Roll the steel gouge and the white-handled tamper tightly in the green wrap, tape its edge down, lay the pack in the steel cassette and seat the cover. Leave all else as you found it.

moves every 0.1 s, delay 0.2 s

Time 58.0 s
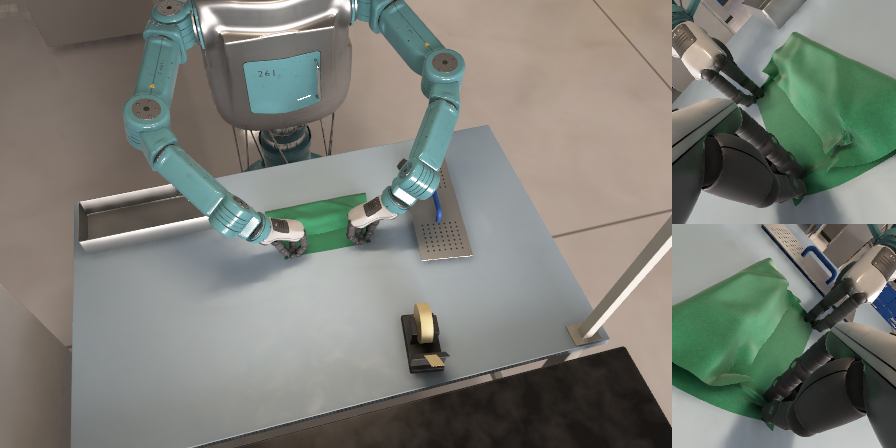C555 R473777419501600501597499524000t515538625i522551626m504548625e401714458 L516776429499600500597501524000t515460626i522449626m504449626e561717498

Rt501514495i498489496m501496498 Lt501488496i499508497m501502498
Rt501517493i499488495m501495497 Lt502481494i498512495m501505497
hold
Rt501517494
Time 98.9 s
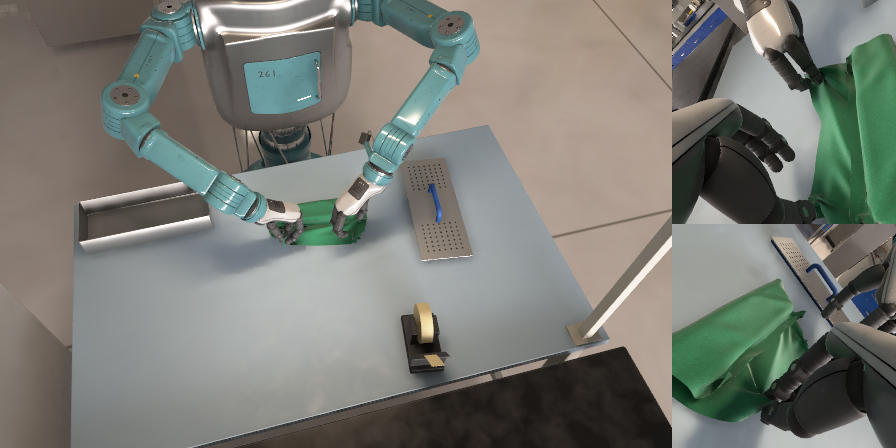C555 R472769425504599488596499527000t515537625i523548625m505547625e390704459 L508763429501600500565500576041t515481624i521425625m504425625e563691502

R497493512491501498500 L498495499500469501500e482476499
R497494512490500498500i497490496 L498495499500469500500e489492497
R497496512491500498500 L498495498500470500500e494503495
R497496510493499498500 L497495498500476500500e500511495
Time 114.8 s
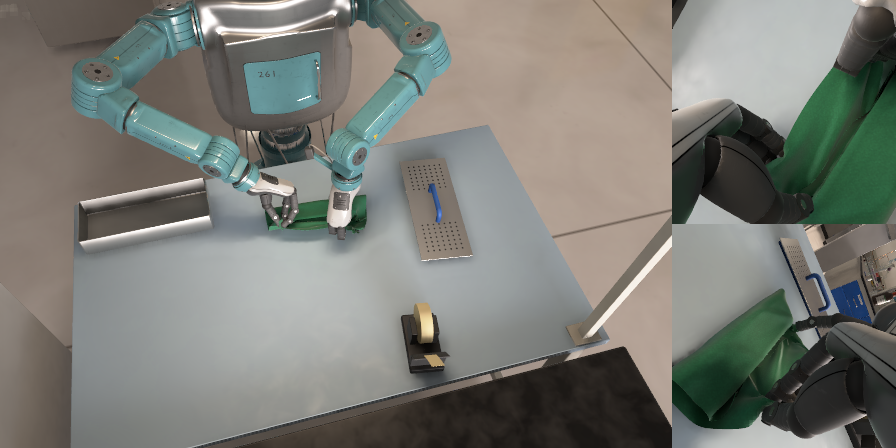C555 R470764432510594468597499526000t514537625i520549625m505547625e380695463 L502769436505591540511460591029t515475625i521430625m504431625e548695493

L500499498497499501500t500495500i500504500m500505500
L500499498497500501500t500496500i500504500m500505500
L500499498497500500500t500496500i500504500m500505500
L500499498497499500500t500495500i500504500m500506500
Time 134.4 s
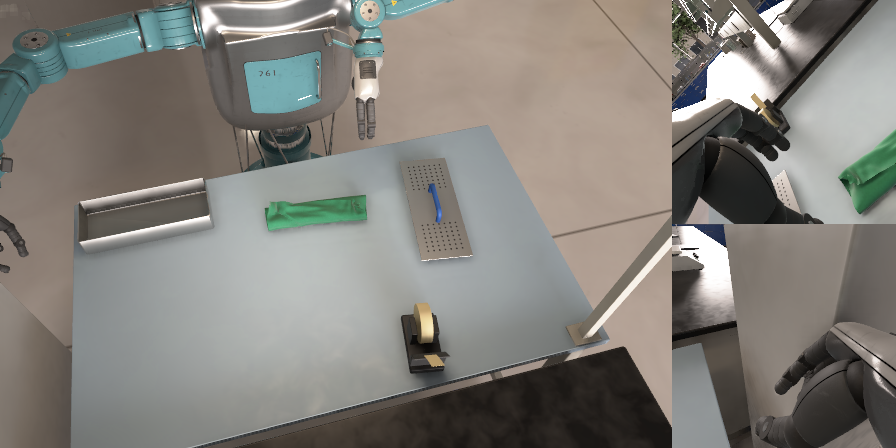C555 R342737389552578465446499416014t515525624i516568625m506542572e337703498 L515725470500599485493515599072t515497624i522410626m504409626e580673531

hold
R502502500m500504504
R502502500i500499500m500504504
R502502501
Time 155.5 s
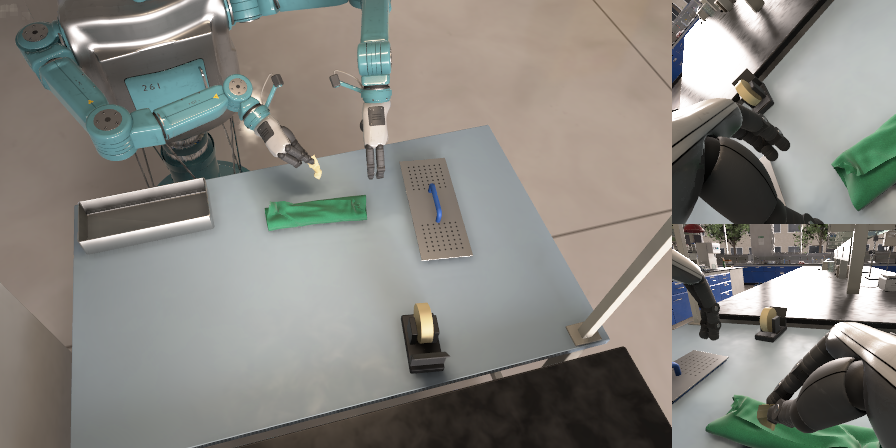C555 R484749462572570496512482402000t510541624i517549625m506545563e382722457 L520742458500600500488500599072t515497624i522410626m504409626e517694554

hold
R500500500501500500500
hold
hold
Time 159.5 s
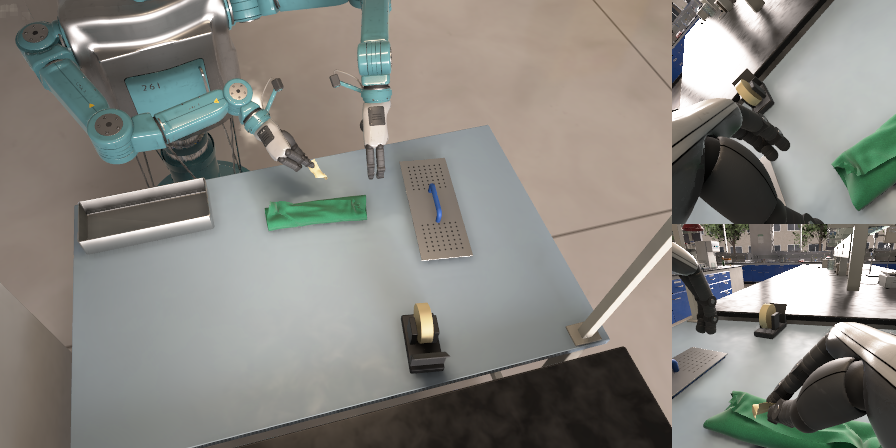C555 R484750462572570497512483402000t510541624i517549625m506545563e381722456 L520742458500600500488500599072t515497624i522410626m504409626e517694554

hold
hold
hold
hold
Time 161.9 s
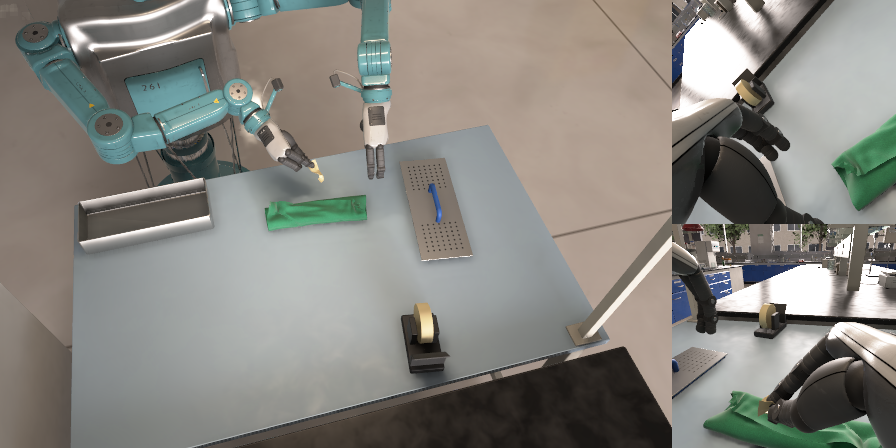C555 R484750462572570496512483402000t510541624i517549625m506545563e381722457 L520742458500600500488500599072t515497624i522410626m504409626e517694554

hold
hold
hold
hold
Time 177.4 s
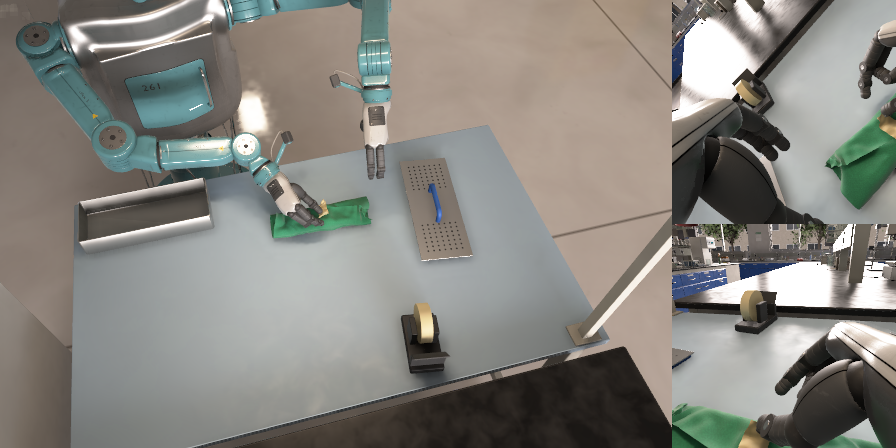C555 R489764436572570496511483402013t515527624i515567625m507544574e379730457 L520742458500600500488500599072t515497624i522410626m504409626e517694554

R467481504e469494478
R461485504e465495478
R458488504e462496480
R455492504e460499482
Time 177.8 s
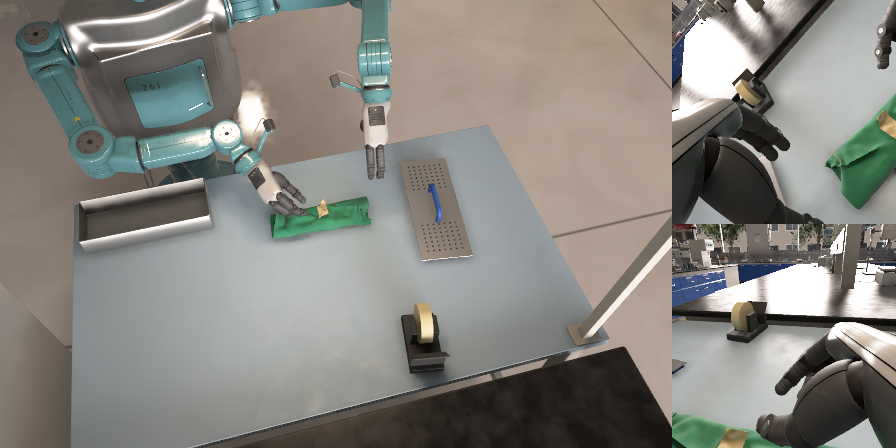C555 R476756437572569496511483402013t515527624i515567625m507544574e368727448 L520742458500600500488500599072t515497624i522410626m504409626e517694554

R453496502e458501484
R453499501e457501487
R455499502e458500491
R464499502e467499494
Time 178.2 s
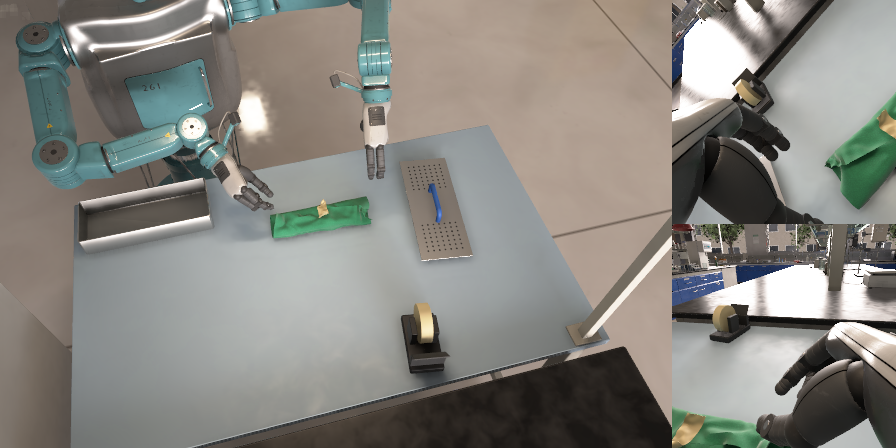C555 R457753438572569496511483402013t515527624i515567625m507544574e351727441 L520742458500600500488500599072t515497624i522410626m504409626e517694554

R476500501
R489501500
hold
hold
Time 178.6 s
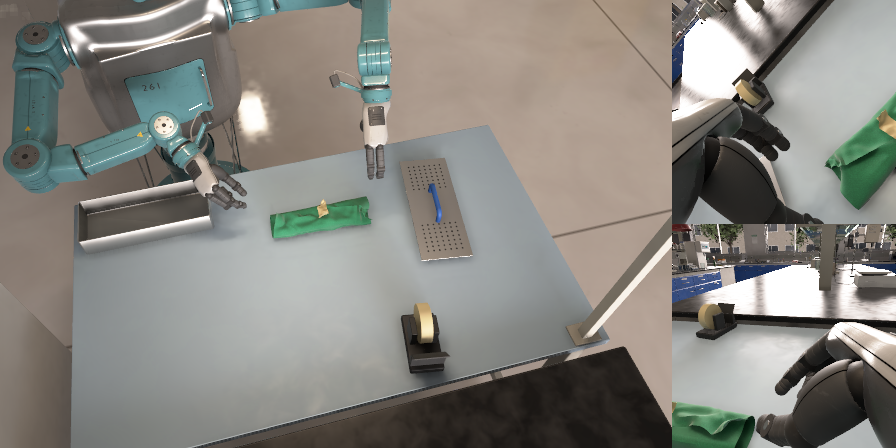C555 R446753438572570496511483402013t515527624i515567625m507544574e341727440 L520742458500600500488500599072t515497624i522410626m504409626e517694554

R500501500
hold
R505502500 L495504499
R515506499 L485510499500502500500
R526510498 L474517497500505500500
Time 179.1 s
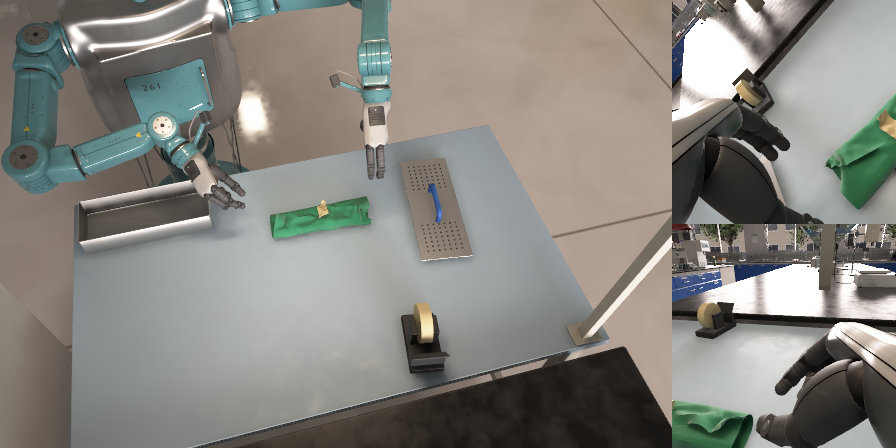C555 R446753438572570496511483402013t515527624i515567625m507544574e341727440 L520742458500600500488500599072t515497624i522410626m504409626e517694554

R534514497e530505507 L467522496499507500500
R539515497e534504509 L462524496500508500500
R540515497e535506512 L461525496500508500500
R535516497e530508513 L463525495500507500500
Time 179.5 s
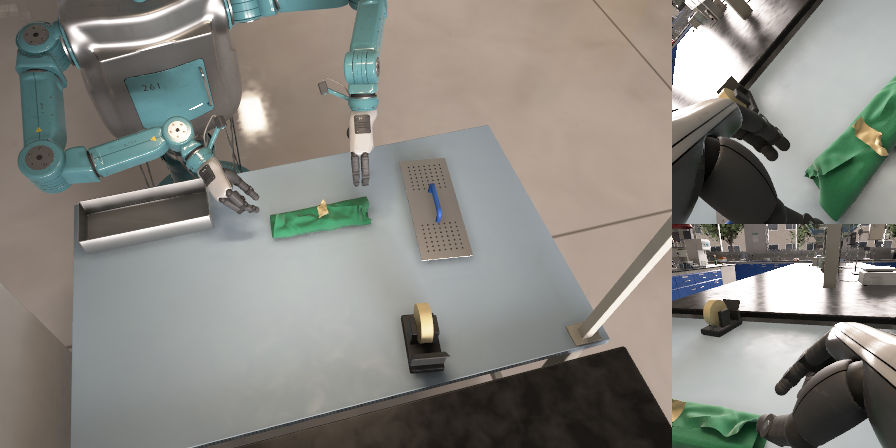C555 R458758438571570496512483402013t515527624i515567625m507544574e353730443 L508750456500600500495500600072t515497624i522410626m504409626e517696551

R526518498e522508512 L469526496500506501500
R516518499 L478525498500504501500
R508517500 L488523499
R503514500 L495520498
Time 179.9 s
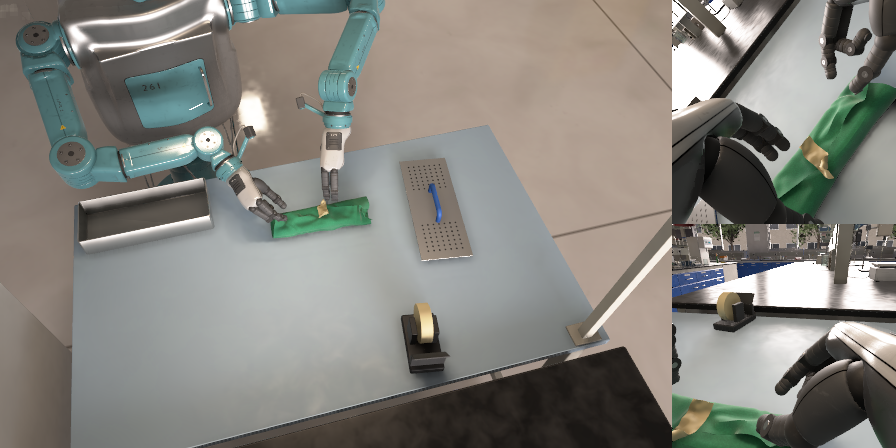C555 R471765437571570496512483402013t515527624i515567625m507544574e363733448 L494760454500600500505500600072t515497624i522410626m504409626e516698546

R501510500 L499514495
R500506500 L502508493
L502505492
L502504491
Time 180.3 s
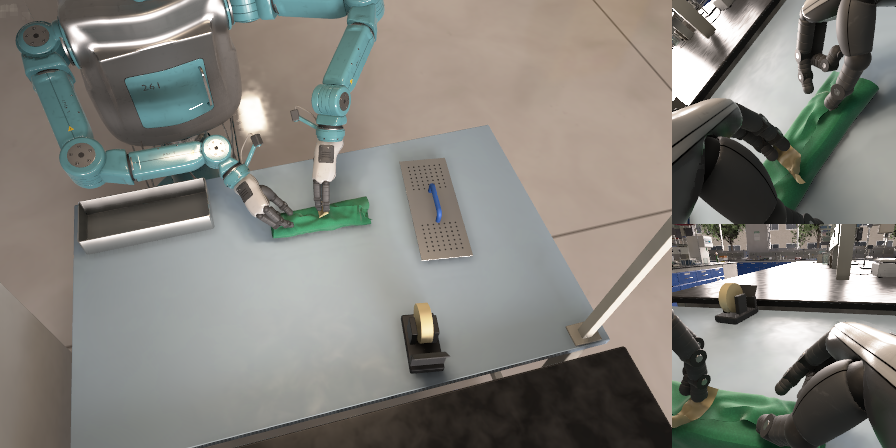C555 R472770437572570496511483402013t515527624i515567625m507544574e364736449 L492768453500600500506500600072t515497624i522410626m504409626e516700543

Rt500499500 L501504493
L501504496
L500504498
Rt499499500 L501502499
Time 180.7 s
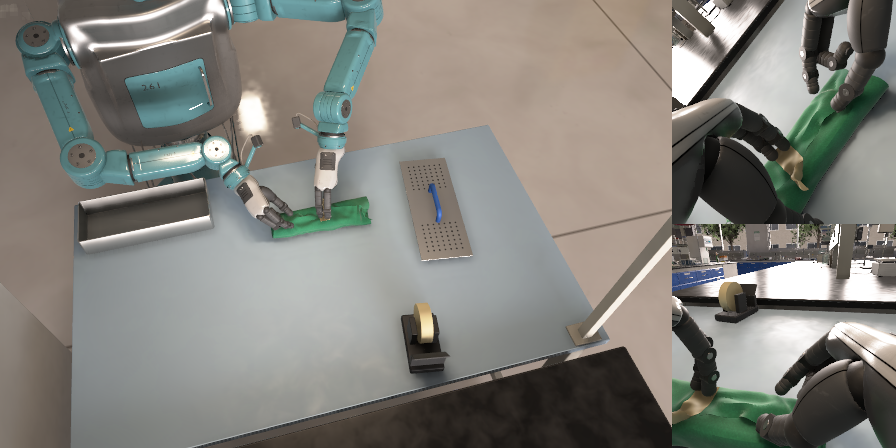C555 R472770437572570496511483402013t516527624i515567625m507544574e364736449 L493769450500600500506500600072t515497624i522410626m504409626e516701540

L501498499
L500494502e500495502
L499492506e501493506
Rt499500501 L498493509
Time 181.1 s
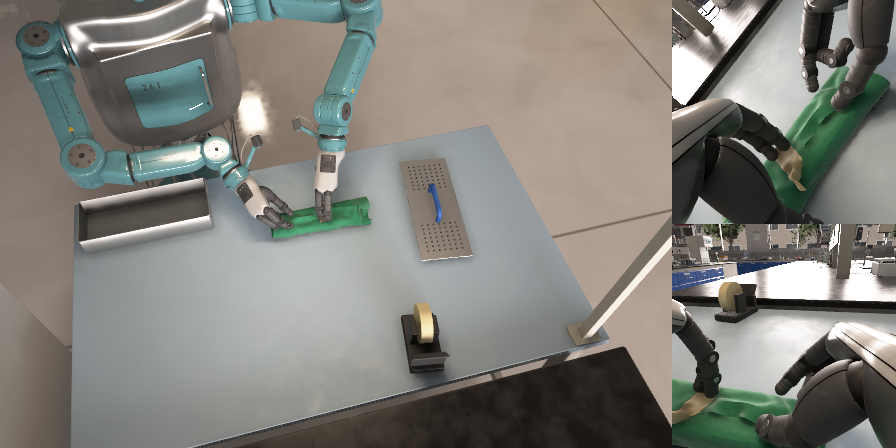C555 R472770437572570496511483402014t516527624i515567625m507544574e364736449 L493770449500600500506500600072t515497624i522410626m504409626e515700540

L498496510
L498498509
R500501500t498500500
hold
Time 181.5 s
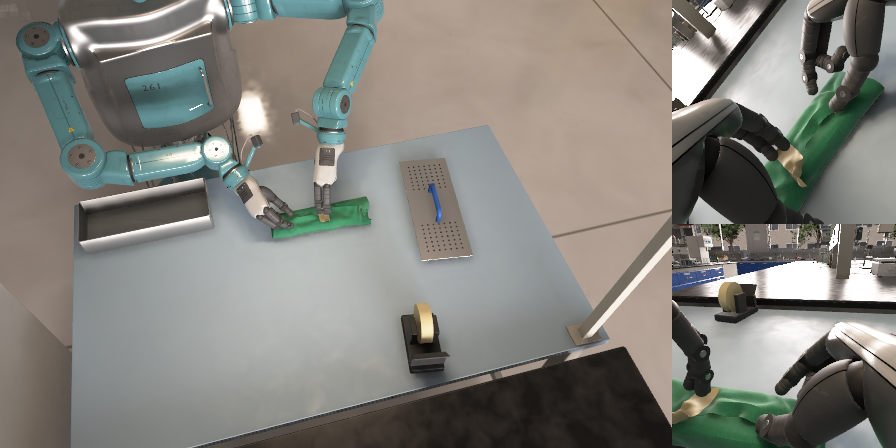C555 R472770437572570496511483402013t516527625i515567625m507544574e364736449 L492767453500600500505500600072t515497624i522410626m504409626e516699544

hold
Rt498499500
hold
L501501500
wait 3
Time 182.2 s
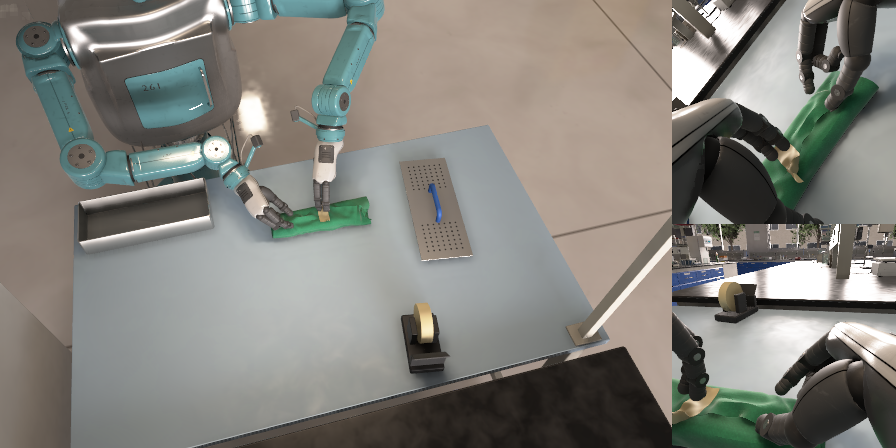C555 R472770437572570496511483402013t516527625i515567625m507544574e364736449 L492767454500600500506500600072t515497624i522410626m504409626e516699544

Rt497499499 L503501502
L506501504
L505504505
L502505504
L499505504
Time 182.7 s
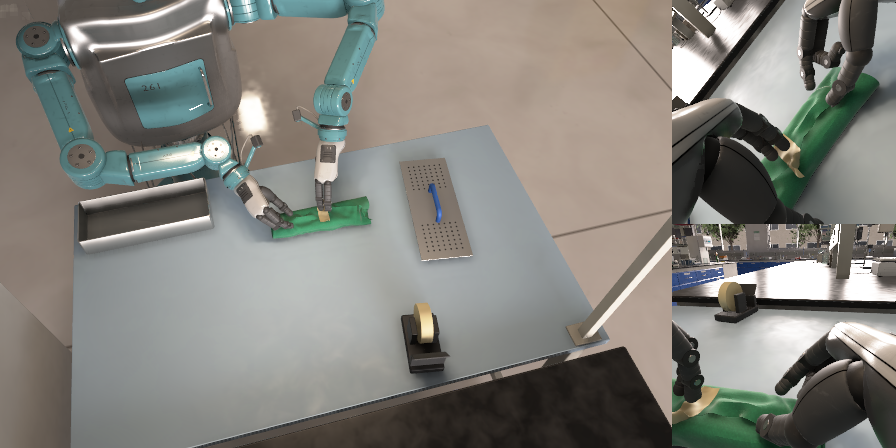C555 R472770437572570496511483402013t515527624i515567625m507544574e364736449 L494768455500600500505500600072t515497624i522410626m504409626e517700546

Rt498498500 L497503504
L496502504
L495501504
Rt498498501 L496501504
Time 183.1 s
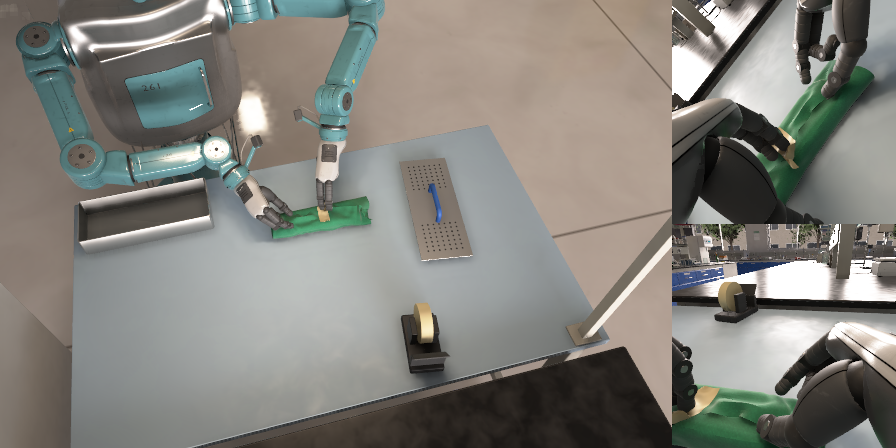C555 R472770437572570496511483402013t515527624i515567625m507544574e364736449 L493769457500600500506500600072t515497624i522410626m504409626e517700547

L497502503
L498502502
L499503501
hold
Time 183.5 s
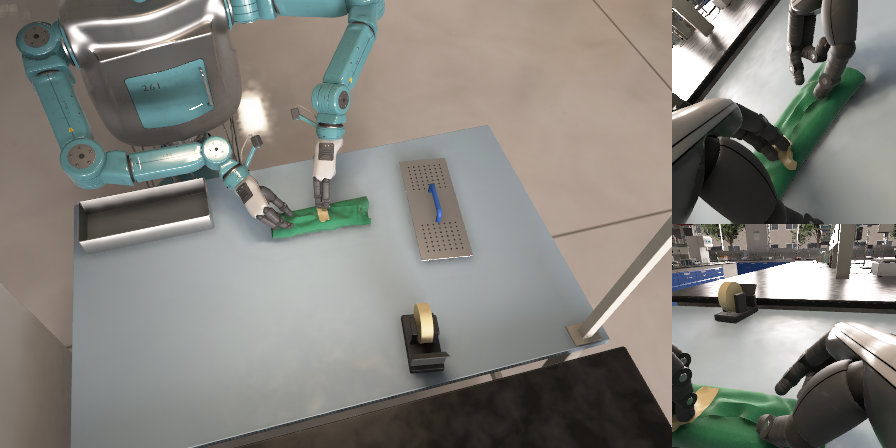C555 R472770437572570496511483402013t515527624i515567625m507544574e364736449 L492770458500600500506500600072t515497624i522410626m504409626e517701548

L499500501
L498499502
L498499503
L498500504
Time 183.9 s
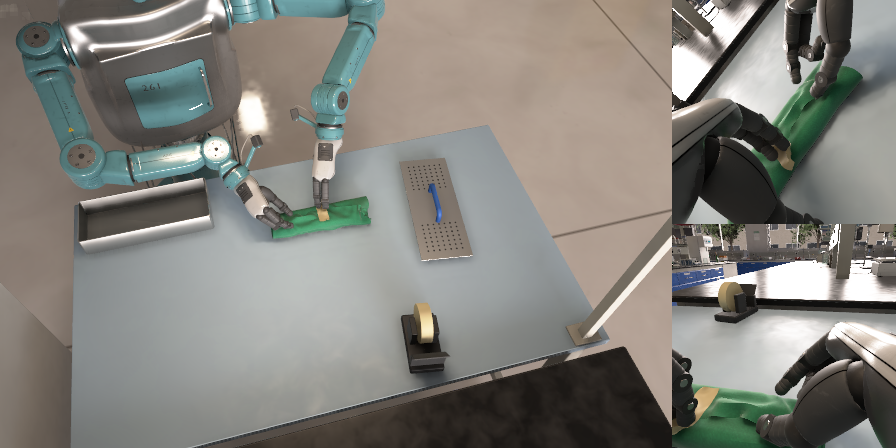C555 R472770437572570496511483402013t515527624i515567625m507544574e364736449 L491770459500600500505500600073t515497624i522410626m504409626e517701548

L498502505
L498504505
L499505504
L499505504
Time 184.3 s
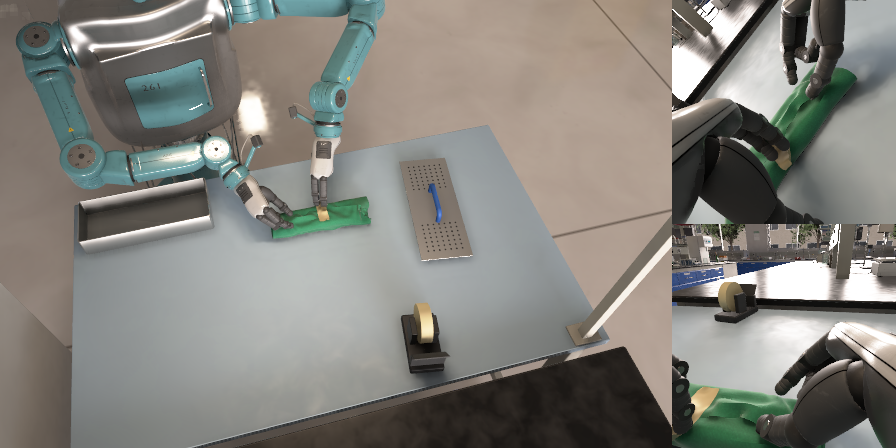C555 R472770437572570496511483402013t515527624i515567625m507544574e364736449 L490770460500600500506500600073t515497624i522410626m504409626e518701550

L499506503m501502500
hold
L500506502501500500500
hold
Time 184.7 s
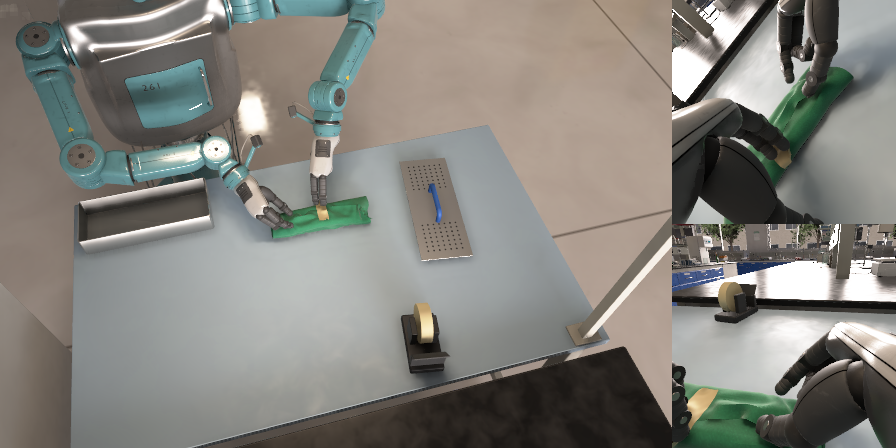C555 R472770437572570496511483402014t515527624i515567625m507544574e364736449 L490771461500600499506501600072t515497624i522410626m504410625e518702550

hold
L501501499
hold
Lm500498500
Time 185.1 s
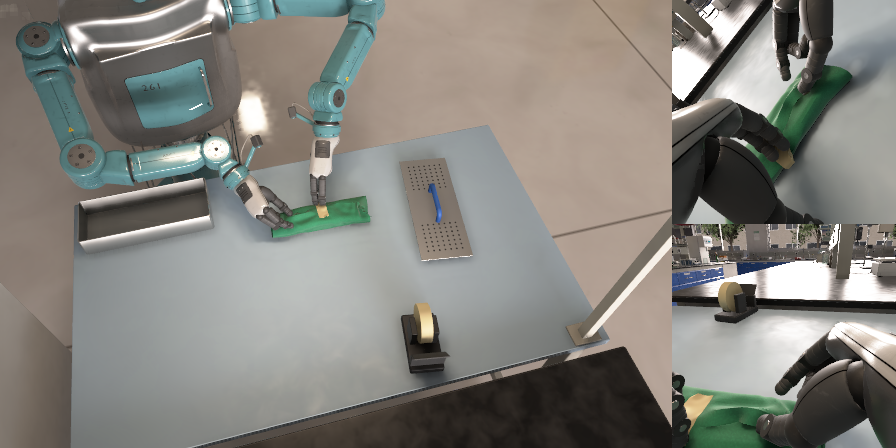C555 R472770437572570496511483402013t515527624i515567625m507544574e364736449 L490772462500600499506501600072t515497624i522410626m504411625e518702551

L500501500
Lm500498501
hold
Lm499498501
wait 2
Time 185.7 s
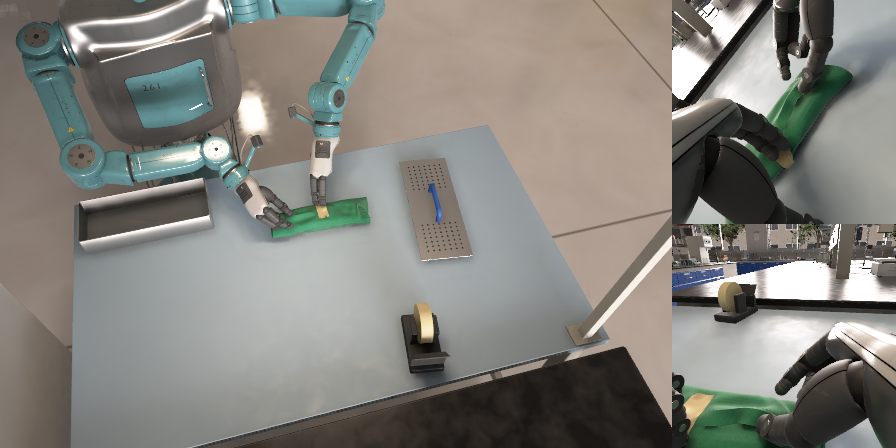C555 R472770437572570496511483402013t515527624i515567625m507544574e364736449 L490772462500600499506501600072t515497624i522410626m504410626e518702551

Lm500498500
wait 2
R500499500 L500500500
R500495500 L500498500
R498488500t498497500 L500492500
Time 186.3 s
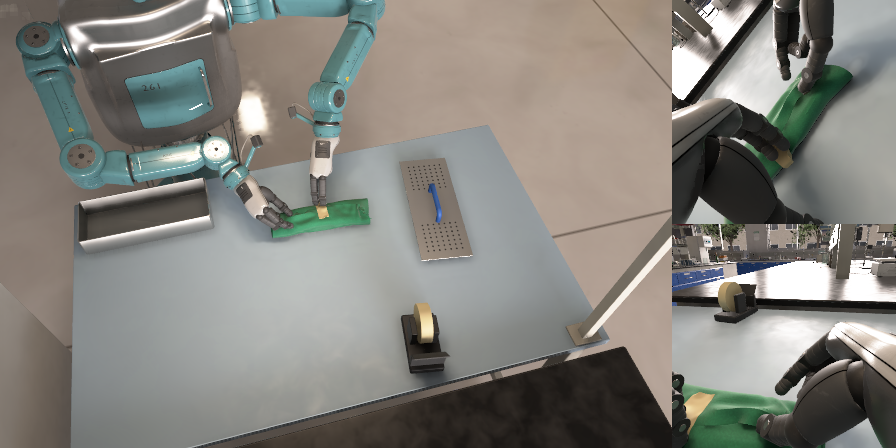C555 R472770437572570496511483402013t515527624i515567625m507544574e363736449 L490772462500600499506501600073t515497624i522410626m504409626e518702551

R494480500t501500500e494487493 L500485500m500500499
R480477498501500500500e481485487 L500477493500497500500m500501499
R462478495502500500500t502502500e464487483 L500472481501493500500m500501500
R447480492503500500500e449489482 L500478467501489500500
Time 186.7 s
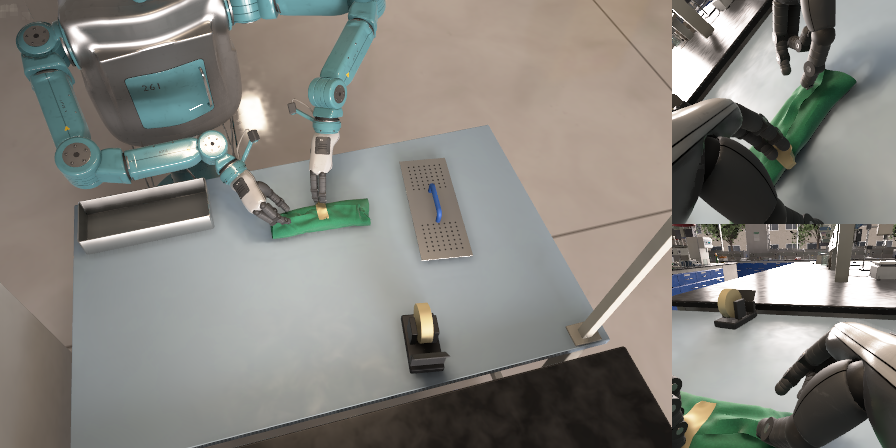C555 R468763436572570496511483402015t514525625i515567625m507544574e360732446 L490766461500600499504501600073t515497624i522410626m504409625e518700551

R438480490503499500500e439487484 L500492457501486500500
R435481490503499501500e434486489 L501505460500487500500
R434482491503500501500e432485495 L501512472500490500500
R433481492503500500500e431483502 L501510485
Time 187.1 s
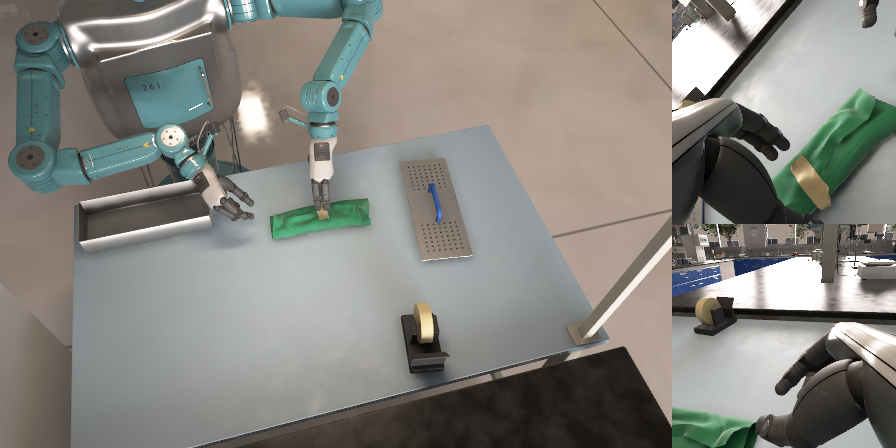C555 R444755432571570499512487402014t515527625i515567625m507544574e336727439 L491762446499600501487499599073t515497624i522410626m504409626e514696536

R433481492503500500500e429482509 L500505495499498499500
R433481491503500501500e429480517 L500501499
R433481491503500501500e429479525
R433481491503499501500e431478534
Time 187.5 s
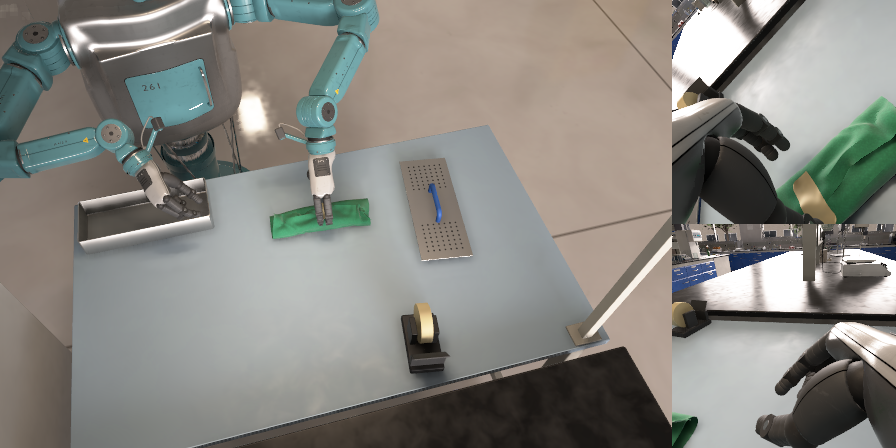C555 R417747429571570501511491401014t515527625i515567625m507544574e307719442 L491764442500600500482500598073t515497624i522410626m504409626e512697532

R434481491504499501500
R433480491503500500500
R433481491503500500500
R435482491503500500500
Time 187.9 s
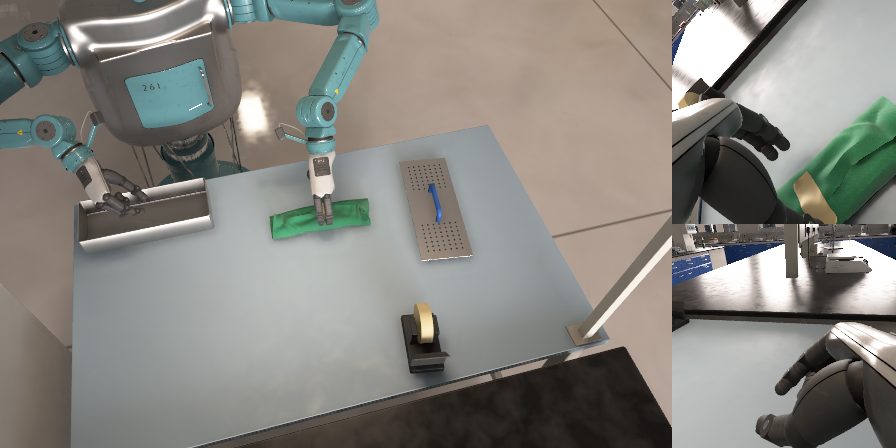C555 R389739425571571505511495401014t515527625i515567625m507544574e280711459 L491764442500600500482500598073t515497624i522410626m504409626e512697532

R438482491503500501500
R449485493
R465489495502499500500
R481494497
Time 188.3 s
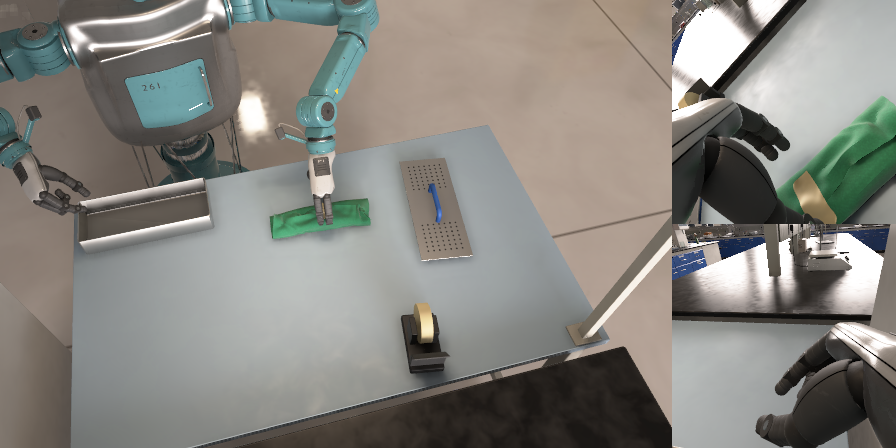C555 R364732422570571507511499401014t515527625i515567625m507544574e264708480 L491764442500600500482500598073t515497624i522410626m504409626e512697532

hold
R499500500
hold
hold
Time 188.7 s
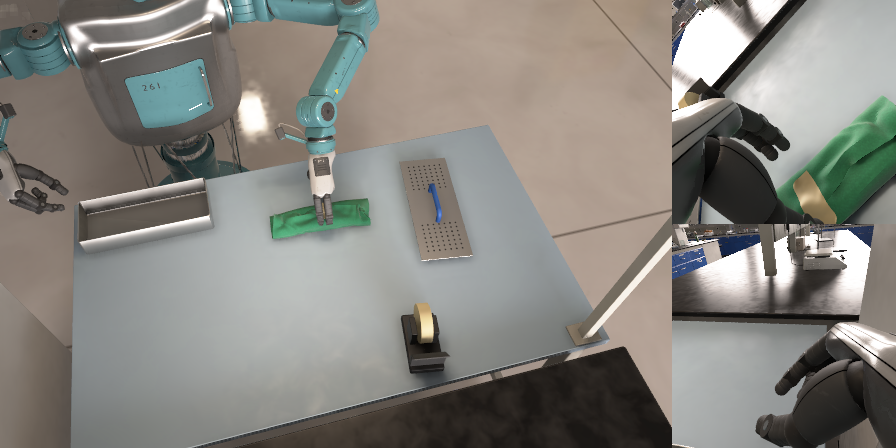C555 R359730421570570508512500401014t515527625i515567625m507544574e263707483 L491764442500600500482500598073t515497624i522410626m504409626e512697532

L500504500500499501500
L500508501
L501513501500499500500
L501515502
L500515501e499502497
L500514500e499502497
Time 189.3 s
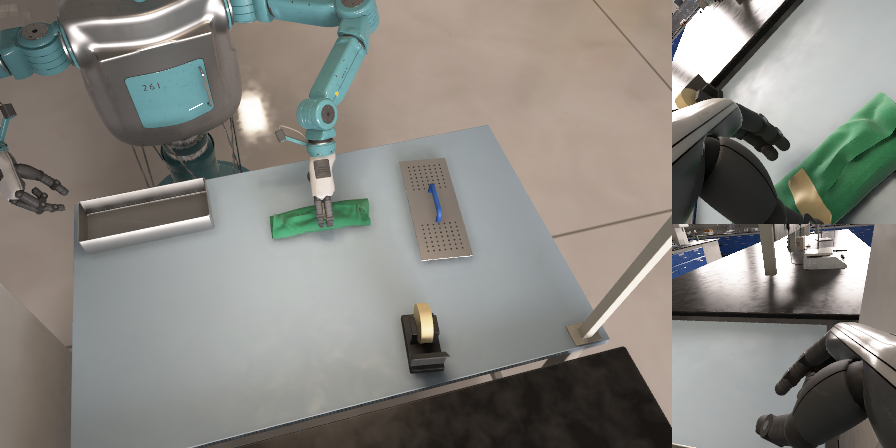C555 R359730421570571508512500401014t515527625i515567625m507544574e263707483 L491768442500600500481500598073t515497624i522410626m504409626e512699532

L500511500
L500509500
L500504500
hold
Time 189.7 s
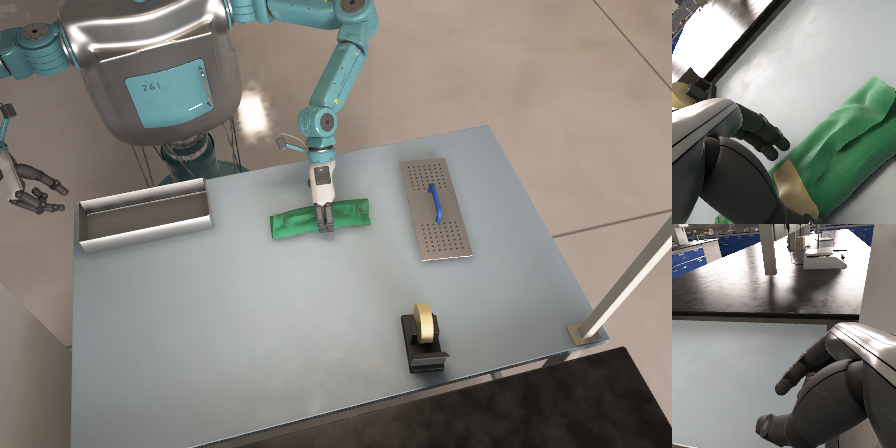C555 R359730421570571508512500401014t515527625i515567625m507544574e263707483 L491773443500600500481500598073t515497624i522410626m504409626e512701530

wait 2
Lt500497500i500501500m500503500
Lt500495500i500503500m500505500
L501500499t500495500
Lt500495500i500503500m500505500
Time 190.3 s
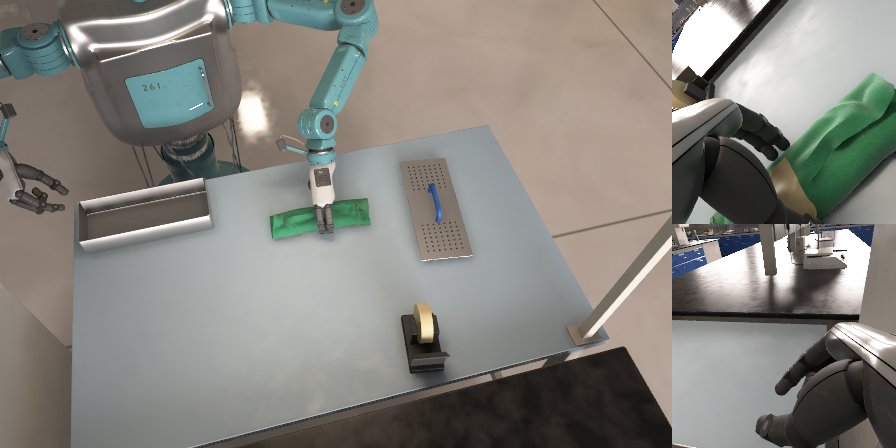C555 R359730421570571508512500401014t515527625i515567625m507544574e263707483 L491774443500600500481500598071t515496624i522410626m504410626e512701530

Lt500495500i500503500m500505500
Lt500495500i500503500m500505500
Lt500495500i500503500m500505500
Lt500496500i500503500m500505500
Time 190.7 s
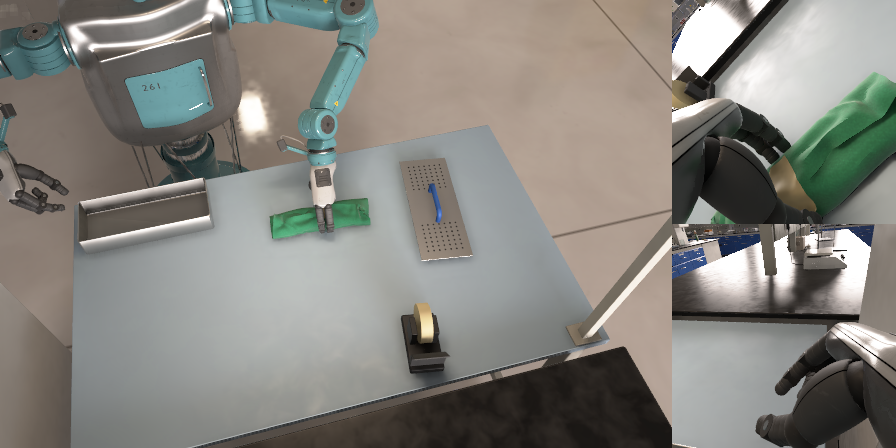C555 R359730421570571508512500401014t515527625i515567625m507544574e263707483 L491774442500600500481500598060t516490624i521414626m504417626e512701530

Lt500496500i500503500m500505500
Lt500496500i500504500m500506500
Li500504500
Lt500496500i500504500m500506500
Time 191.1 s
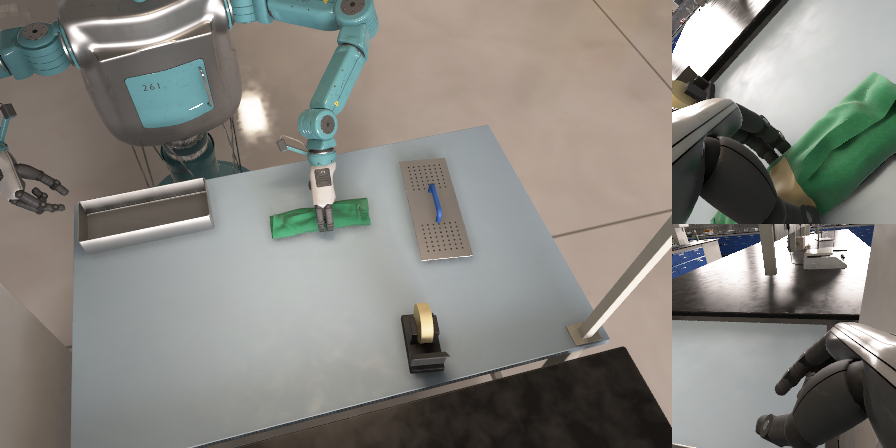C555 R359730421570571508512500401014t515527625i515567625m507544574e263707483 L491774442500600500481500598052t516486624i521417626m504421626e512701530

Li500505499m500507499
Li500506500m500502499
Lt499500500i500506500
hold
Li500507500
